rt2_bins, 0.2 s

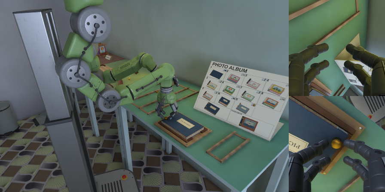R 398 -94 51, 5 7 -100, -80 59 0, 25, tips 18 -21 147, 18 20 146, -18 20 146, -18 -21 146. L 523 107 111, 67 -14 -73, 74 -3 68, 30, tips 18 23 146, 18 -23 146, -18 -23 146, -18 23 147. Base. Camera 68 -895 611, 23 86 -46, 96 -28 -5

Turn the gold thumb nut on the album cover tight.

0 123 130 128 128 128 214 204 128 128 128 128 128 128 128 128 128 128 128 128 128 128 128 128 128 128 193 128 128 128 128 128 128 128 128 128 128 128 128 128 128 128
